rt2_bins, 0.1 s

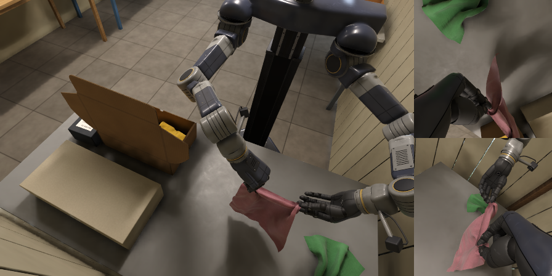R 594 50 1032, 0 0 -100, 8 100 0, 0, tips 10 44 121, 17 52 124, 6 45 62, -10 43 56, -22 42 51. L 599 211 1019, 14 -96 -26, 4 -26 97, 0, tips 12 -48 122, 22 -50 126, 3 -52 128, -13 -47 122, -28 -49 109. Base. Camera 918 31 1642, -55 -21 -81, -40 91 4

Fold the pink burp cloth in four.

0 129 127 123 128 128 128 255 128 128 128 128 128 128 128 128 128 128 128 128 128 128 128 128 128 122 129 129 141 255 128 128 128 128 128 128 128 128 128 128 128 128 128 128 128 128 128 128
